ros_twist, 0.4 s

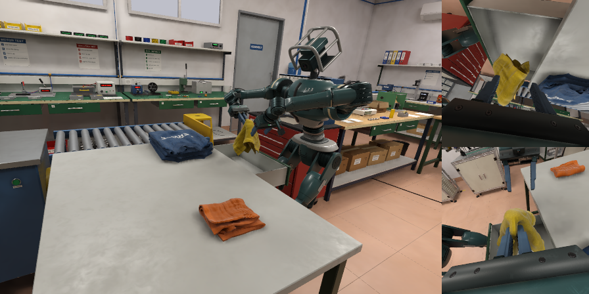R 418 -72 974, 0 84 -54, 100 0 0, 11. L 455 92 966, -16 -66 -74, 99 -15 -8, 65. Base. Camera 1205 970 1274, -49 -81 -33, -86 50 6

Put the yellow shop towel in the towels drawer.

right_twist: {linear: {x: 0.000, y: 0.000, z: 0.000}, angular: {x: 0.00, y: 0.00, z: 0.00}}
right_gripper: {position: 0.006}
left_twist: {linear: {x: 0.044, y: -0.047, z: -0.036}, angular: {x: -0.37, y: 0.22, z: -0.42}}
left_gripper: {position: 0.068}
cmd_vel: {linear: {x: 0.000, y: 0.000}, angular: {z: 0.000}}
